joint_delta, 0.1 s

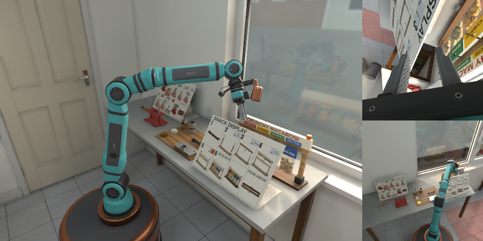R joints 20 5 80 -22 81 19, 686 -316 317, 9 -43 -90, 64 72 -28, 37. Base. Camera 98 -1203 779, 27 87 -42, 95 -31 -2

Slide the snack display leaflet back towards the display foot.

R533482510589436356500 B500500500
